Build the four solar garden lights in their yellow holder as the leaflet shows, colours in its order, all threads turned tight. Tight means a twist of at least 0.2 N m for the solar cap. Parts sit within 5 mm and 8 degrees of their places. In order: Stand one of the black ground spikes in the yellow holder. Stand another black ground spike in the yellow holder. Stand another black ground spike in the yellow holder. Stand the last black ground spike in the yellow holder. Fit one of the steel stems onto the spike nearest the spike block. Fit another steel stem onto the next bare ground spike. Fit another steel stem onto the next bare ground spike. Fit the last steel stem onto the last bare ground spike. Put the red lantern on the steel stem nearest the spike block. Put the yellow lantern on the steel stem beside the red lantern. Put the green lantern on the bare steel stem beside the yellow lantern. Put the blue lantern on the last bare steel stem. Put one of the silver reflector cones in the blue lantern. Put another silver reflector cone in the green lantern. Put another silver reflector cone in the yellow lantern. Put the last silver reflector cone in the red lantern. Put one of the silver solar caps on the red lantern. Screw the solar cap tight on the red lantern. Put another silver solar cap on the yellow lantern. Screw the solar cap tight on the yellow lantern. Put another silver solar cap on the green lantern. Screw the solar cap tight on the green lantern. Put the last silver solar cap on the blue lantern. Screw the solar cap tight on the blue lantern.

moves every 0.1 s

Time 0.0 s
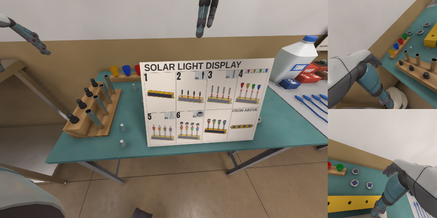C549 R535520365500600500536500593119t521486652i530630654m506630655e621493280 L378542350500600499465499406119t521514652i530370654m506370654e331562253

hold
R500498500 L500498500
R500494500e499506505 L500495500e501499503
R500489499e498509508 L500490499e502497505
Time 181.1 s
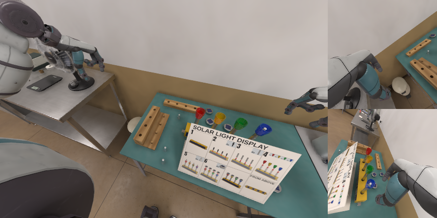C549 R635581317500600501435499576036t521519653i521597654m509555592e667542189 L421571374500600499459499409045t522489653i522403654m509445593e343578283

R505494499i500501500 L545532503501504499500t500488500i501511500
L545532503500503499500t500489500i501511500
L546531503500503499500t500490500i501511500
R500500500 L542527503501503499500t500490500i500504500
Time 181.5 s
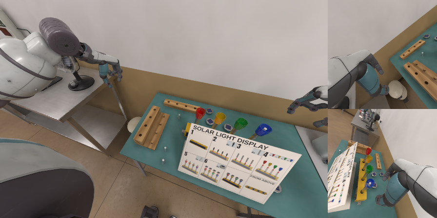C549 R636580316500600500435500576037t521519653i521597654m509555592e667542189 L440584375499600498454498411025t522476653i523417655m509445593e342570287

L532522502t500490500i500503500
L525517501501502498500t500499500i500500501
L522516501t500495499i501509499m500500498e505498511
L524518502t500499500i500501500m499500500e514527516
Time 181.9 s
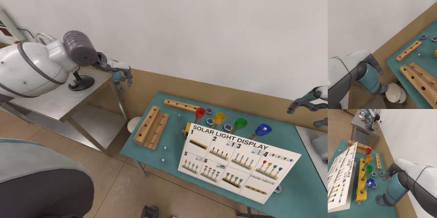C548 R636580316500600500435500576037t521519653i521597654m509555592e667542189 L451592376500600499452499412016t522469653i523421655m509445592e342560293

L529521503500502499500t500496500e522545520
L531521504t500497500m500500501
L535524504501502500500t501491498i502510497m500500498
L541529502501503500500t500501500i500499500m501500500
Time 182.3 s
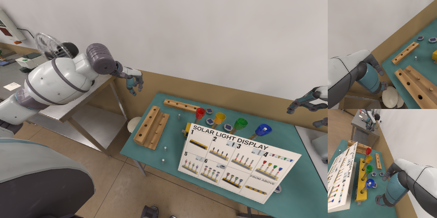C549 R636580316500600500435500576037t521519653i521597654m509555592e667542189 L466602377500600499449500414008t522463652i524424653m508445592e353579302

L545531502500503500500t500501500i500499500
L545531503500503500500t499502501i499494501m500500501
L545532503501503500500i499498501
L545532503501503500500
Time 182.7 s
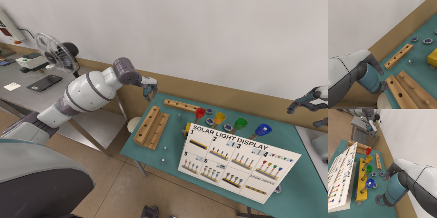C549 R636580316500600500435500576037t521519653i521597654m509555592e667542189 L486615378500600499445499416013t521465653i523419655m509445593e370597311

L545532502501503500500
L544531502501503500500
L544532503500503500500
L545532503500503499500
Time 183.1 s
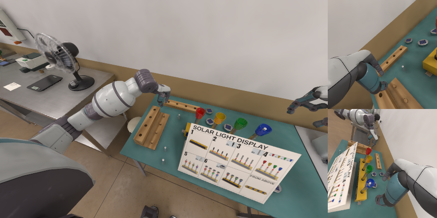C549 R636580316500600500435500576037t521519653i521597654m509555592e667542189 L505629380499600499442499419013t521465653i523419655m509445593e387610316

L544533503501503499500
L544532503501503500500
L541531503501503500500
L539530502501502499500
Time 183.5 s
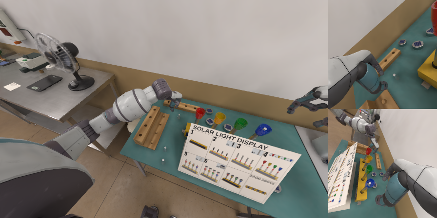C549 R636580316500600500435500576037t521519653i521597654m509555592e667542189 L524642381499600499438499422013t521465653i523419655m509445593e403619319

L532526502501502499500
L524521502
L513513501
L504506500
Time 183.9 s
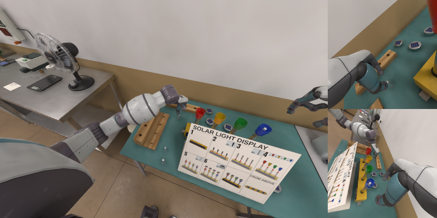C549 R636580316500600500435500576037t521519653i521597654m509555592e667542189 L533650382500600500437500422013t521465653i523419655m509445593e412624318

hold
L499500500500501500500
hold
hold
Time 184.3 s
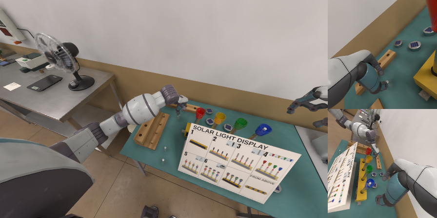C549 R636580316500600500435500576037t521519653i521597654m509555592e667542189 L533650382500600500436500423013t521465653i523419655m509445593e412624318

L499510500i500502499
L498520500t500499500i500503499
L498525500t500495499i501507498m500500499
L498522500t500499500i500500501m500500501
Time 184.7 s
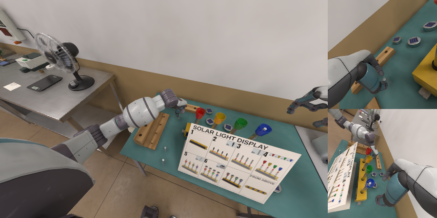C549 R636580316500600500435500576037t521519653i521597654m509555592e667542189 L532658382500600500436499423008t521463653i524423654m509445592e412626316

L498514500t500497500i500501500m500501500e496502496
L499507500t501490498i501508498m500500497e497500499
Lt500501500i500501500m499500500e499499500
Lt500502501i500497501m500500501
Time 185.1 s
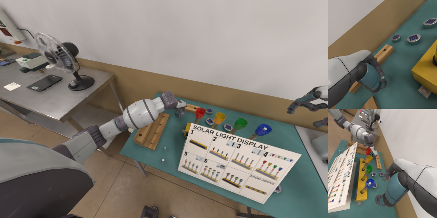C549 R636580316500600500435500576037t521519653i521597654m509555592e667542189 L532661382500600500436500423003t522459652i524426654m508446591e411626315

Lt499506501i499493501
Lt500502501i500497501
hold
L501500499
Lt500497500i500503500
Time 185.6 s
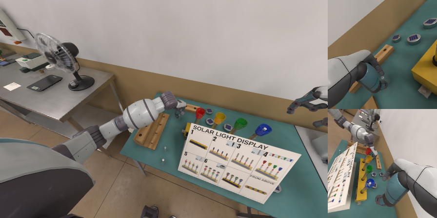C549 R636580316500600500435500576037t521519653i521597654m509555592e667542189 L532661382500600500436500423009t521463653i524421655m509446593e411626315

Lt500494500i500506500
Lt500494500i500507500
Lt500494500i501507500
Lt500495500i501507500
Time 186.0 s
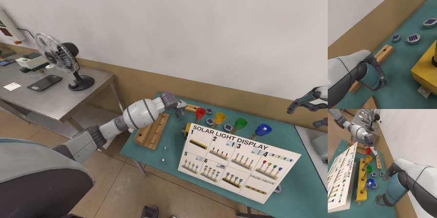C549 R636580316500600500435500576037t521519653i521597654m509555592e667542189 L532661381500600500436500423000t522457654i524427656m509446593e411626315

Lt500498499i501504499
Lt500495498i501507497m500500498
Lt500492497i501508496m500501496
Lt501492497i501507497
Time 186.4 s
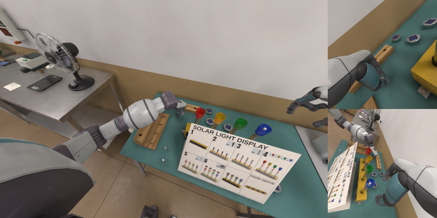C549 R636580316500600500435500576037t521519653i521597654m509555592e667542189 L532661381500600500436500423000t521457653i524429655m509446591e411626315

Lt501491498i501508498m500500496
Lt501492498m500500496
Lm500500496
Lm500500496
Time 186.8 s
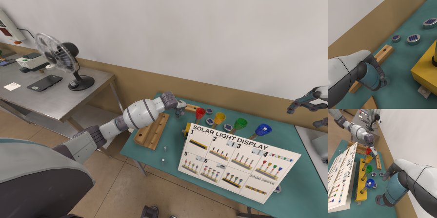C549 R636580316500600500435500576037t521519653i521597654m509555592e667542189 L532661381500600500436500423000t521456653i524429655m509446586e411626315

hold
Lm500500496
hold
Lm500499497
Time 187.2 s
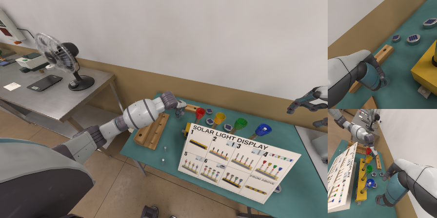C549 R636580316500600500435500576037t521519653i521597654m509555592e667542189 L532661381500600500436500423000t521456653i524429656m509446582e411626315

L500499500
L500497500
L500494500t502493498m500499498
L500486500500501500500
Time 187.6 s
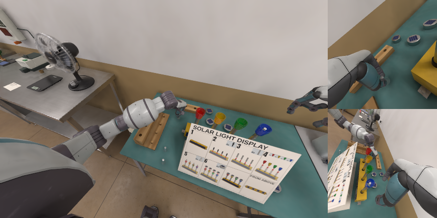C549 R636580316500600500435500576037t521519653i521597654m509555592e667542189 L532659381500600500436500423000t521456653i524429655m509445580e411626315

L501475499500503500500
L504461498500508500500
L507452495500513500500
L512449492499515500500
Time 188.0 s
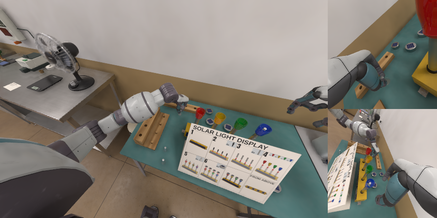C549 R636580316500600500435500576037t521519653i521597654m509555592e667542189 L534644380500600501428500431000t522456653i524429655m509444578e411621321

L516451488499516500500
L520453485499516500500
L523455483499515500500
L526457480499515500500
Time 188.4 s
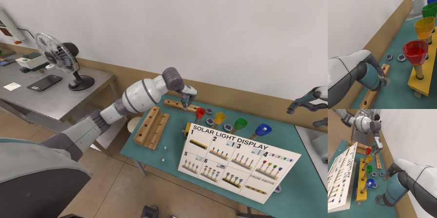C549 R636580316500600500435500576037t521519653i521597654m509555592e667542189 L541624374500600500414500449000t522456653i524429655m509444578e417613331

L529460478499516500500
L531462477499516499500
L532464476499515499500
L534467474499515500500
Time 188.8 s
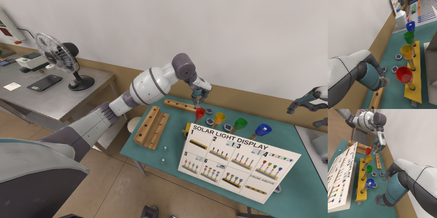C549 R636580316500600500435500576037t521519653i521597654m509555592e667542189 L554608364500600500405500469000t522456653i524429655m509444578e430607339

L535470472499516500500
L536472472499516500500
L537474472500515500500
L538477470500515500500
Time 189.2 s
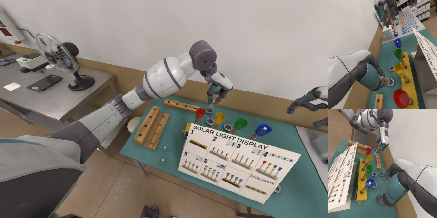C549 R636580316500600500435500576037t521519653i521597654m509555592e667542189 L569595352500600500400500492000t522456653i524429655m509444578e447601345

L539481469499515499500
L540484469499515499500
L540489469500515500500
L539496470500514500500
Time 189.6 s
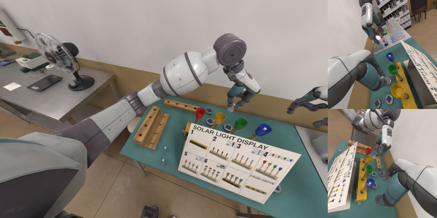C549 R636580316500600500435500576037t521519653i521597654m509555592e667542189 L586589339500600500401499515000t522456653i524429655m509444578e466596346

L535505473499513499500
L525513481499511499500
L514518489500508499500
L505516495500504499500
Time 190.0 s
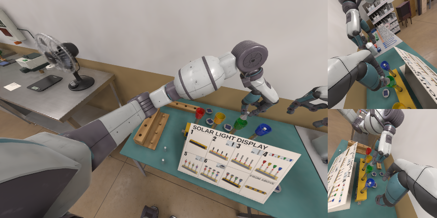C549 R636580316500600500435500576037t521519653i521597654m509555592e667542189 L597593330500600500405500531000t522456653i524429655m509444578e476597343

L501510498
L500504500500501500500
hold
hold
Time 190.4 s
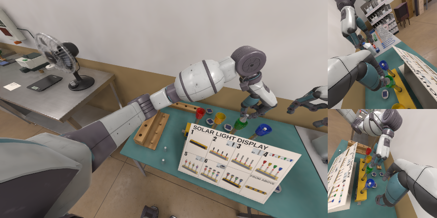C549 R636580316500600500435500576037t521519653i521597654m509555592e667542189 L598596330500600500406500533000t522456653i524429655m509444578e477598343

hold
L502505500
L504510500
L503517499
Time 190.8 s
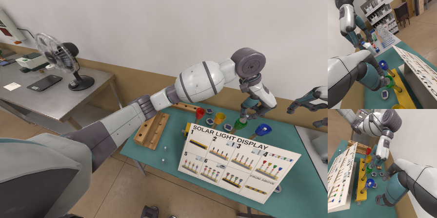C549 R636580316500600500435500576037t521519653i521597654m509555592e667542189 L599598330500600500406500533000t522456653i524429655m509444578e477599342

L501521500t501494499i501506498
L500516500t500498500i500502500
L500507500t500501500i500499500
L500502500
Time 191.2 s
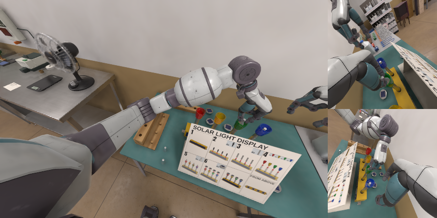C549 R636580316500600500435500576037t521519653i521597654m509555592e667542189 L599604329500600500406500533000t521457654i524428656m509444578e475602340

Lt500501500i500499500
Lt500501500i500498500
Lt500504500i499496500
Lt500506500i499494500
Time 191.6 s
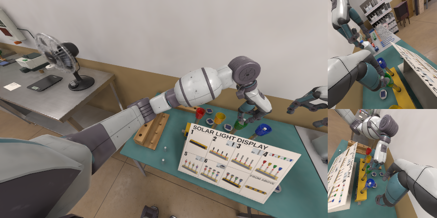C549 R636580316500600500435500576037t521519653i521597654m509555592e667542189 L599604330500600500406500533001t522457653i524428655m509444578e475602341

Lt500507500i499494500
Lt500507500i499493500
L499499500t500508501i499492501m500500501
L497487500t500512501i498487501m500500502
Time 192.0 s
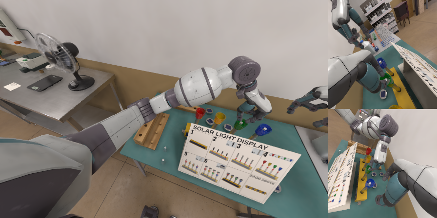C549 R636580316500600500435500576037t521519653i521597654m509555592e667542189 L599604330500600500406500533005t522460652i524425654m509444578e475602341

L491475499t500513501i498486500m500501509
L478474497t500505501i499495500m500501506
L464480495t499497500i500502500m500501509
L453485494500501500500t500494500i501505500m500502505
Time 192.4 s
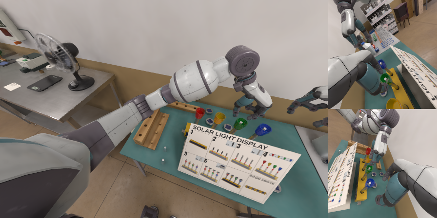C549 R636580316500600500435500576037t521519653i521597654m509555592e667542189 L590595328500600500406500533020t522470653i522414655m509446586e470600343

L447485494m500501505
L445487493499501501500t500498500i500502500m500500503
L445490493499502501500
L444494493m500499502
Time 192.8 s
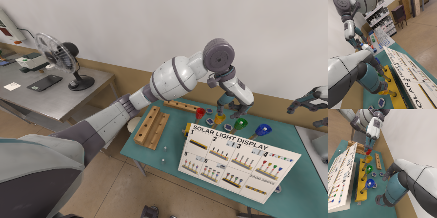C549 R636580316500600501435500576037t521519653i521597654m509555592e667542189 L567589326501600501406501535013t521466653i523418655m509447592e452601345

L444498493
L444502493499501501500
L444507493
L445514493499502501500
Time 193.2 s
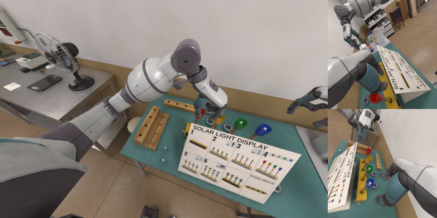C549 R636580316500600501435500576037t521519653i521597654m509555592e667542189 L543590323501600501407501536013t521466653i523418655m509446593e429603341

L448521493
L452528494
L455534494500501501500
L461540495500502501500
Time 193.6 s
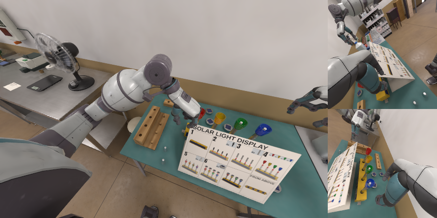C549 R636580316500600501435500576037t521519653i521597654m509555592e667542189 L522601320501600500407501537013t521466653i523418655m509446593e403607330

L467545496
L473550497
L478552498500501501500
L483553498
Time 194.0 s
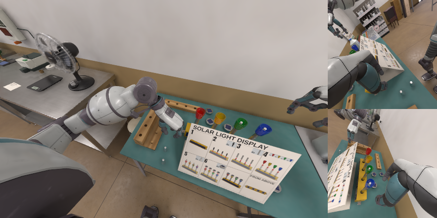C549 R636580316500600501435500576037t521519653i521597654m509555592e667542189 L510622319501600500408501539013t521466653i523418655m509446593e384609315

L487554498500501501500e479509471
L491552498500501500500e486511474
L494549499501501500500
L497540500501501500500
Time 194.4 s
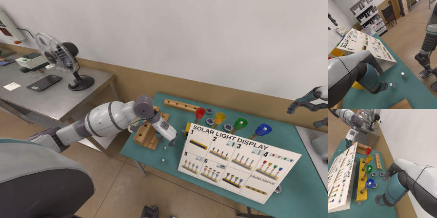C549 R636580316500600500435500576037t521519653i521597654m509555592e667542189 L506644318500600500408500540013t521466653i523418655m509446593e377613303

L498530500
L499517500
L500506500
hold
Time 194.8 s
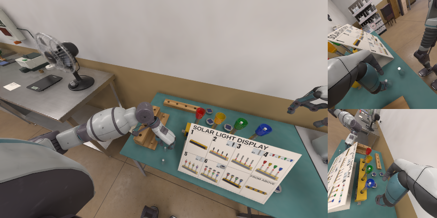C549 R636580316500600500435500576037t521519653i521597654m509555592e667542189 L505652318500600500409500541013t521466653i523418655m509446593e376615300

hold
L500507501t500498500i500502500
L500514501
L500518501t501494499i501506499m500500497
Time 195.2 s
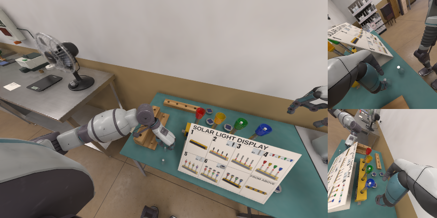C549 R636580316500600500435500576037t521519653i521597654m509555592e667542189 L506656318500600500409500541011t522464653i523420655m509446593e376615299

L500517502t499500500i500501500m500499500
L499511501t500497499i500503499m500500499
L499505500t500501500i500499500m500500502
L500502500
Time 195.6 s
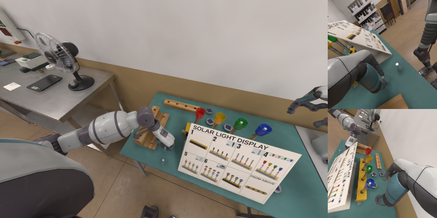C549 R636580316500600500435500576037t521519653i521597654m509555592e667542189 L505660318500600500409500541008t522462653i524422654m509446592e376616298

Lt500501501
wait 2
Lt500498500
Lt500495500i500503501
Lt500494500
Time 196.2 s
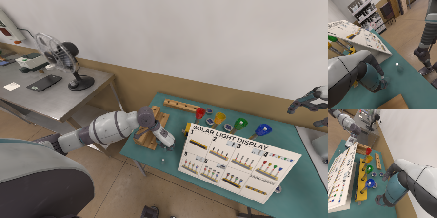C549 R636580316500600500435500576037t521519653i521597654m509555592e667542189 L505660318500600500409500541007t522461653i524422655m509446593e376616298

Lt499495500i500504500
Lt500495500i501506500
Lt500495500i501506500
Lt500499500i500501500
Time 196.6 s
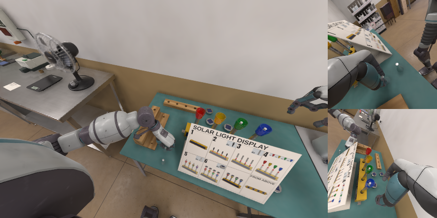C549 R636580316500600500435500576037t521519653i521597654m509555592e667542189 L505660318501600500409500541000t521456654i524426656m509446593e376616298

Lt500496498i500504498m500500499
Lt501492497i501507497m500501496
hold
Li501507498m500500496
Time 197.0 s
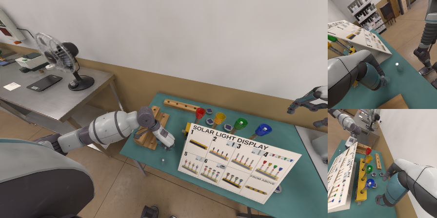C549 R636580316500600500435500576037t521519653i521597654m509555592e667542189 L505660318500600500409500541000t521455653i524427655m509447590e376616298

Lm500500496
Lm500500496
Lm500500496
hold
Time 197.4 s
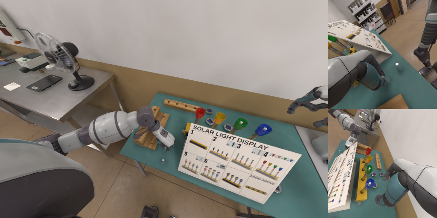C549 R636580316500600500435500576037t521519653i521597654m509555592e667542189 L505660318500600500409500541000t521455653i524427655m509446585e376616298

Lm500500496
hold
Lm500500496
hold
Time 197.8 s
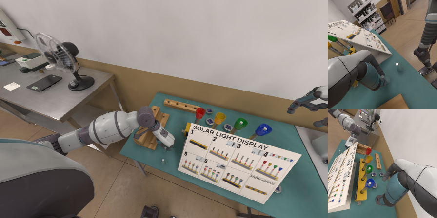C549 R636580316500600500435500576037t521519653i521597654m509555592e667542189 L505660318500600500409500541000t521455653i524427655m509446581e376616298

L500499500m500499498
L500497500
L500494500
L500485500
